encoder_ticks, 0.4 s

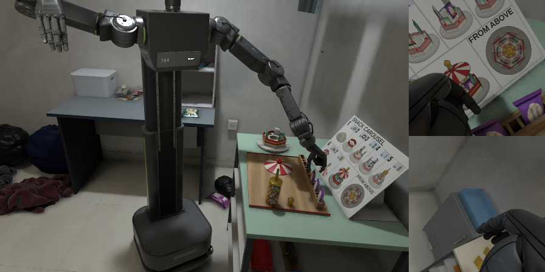R joints 53 114 -28 119 -74 70 -163, 370 -431 601, 0 0 -100, 100 0 0, 81, tips 13 -10 103, 18 89 104, 3 90 105, -11 90 102, -24 88 86. L joints 43 45 -73 55 29 -40 100, 572 444 94, 15 -15 -98, -56 -83 4, 20, tips 13 -17 104, 13 -62 105, 6 -37 62, -8 -34 55, -18 -33 50. Torso joints 940. Base. Camera 1189 -437 720, -78 42 -45, 45 89 5
2646,3343,1727,3397,1204,2843,190,81,13,-10,103,18,89,104,3,90,105,-11,90,102,-24,88,86,2537,2563,1216,2668,2374,1592,3188,20,13,-17,104,13,-62,105,6,-37,62,-8,-34,55,-18,-33,50,940,0,0,2048

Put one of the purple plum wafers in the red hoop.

2647,3344,1726,3398,1205,2842,190,81,13,-10,103,18,89,104,3,90,105,-11,90,102,-24,88,86,2535,2528,1205,2596,2389,1639,3172,11,13,-23,104,13,-56,105,6,-37,62,-8,-34,55,-18,-33,50,940,0,0,2048
